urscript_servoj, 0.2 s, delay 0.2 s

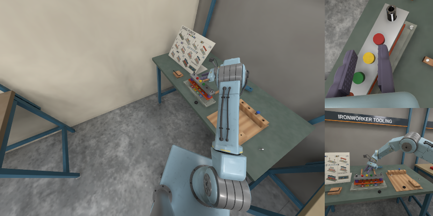R joints -15 62 -31 65 53 98 29, 729 158 146, 6 79 -61, 100 -8 0, 33. Torso joints 582. Camera 5 210 700, 51 20 -84, 36 -93 0
servoj([-0.2557, 1.0897, -0.5344, 1.1368, 0.9207, 1.7059, 0.5109])
rq_move(139)
set_torso([0.582])

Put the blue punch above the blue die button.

servoj([-0.0930, 1.1319, -0.4542, 0.9350, 0.3104, 2.0648, 0.1045])
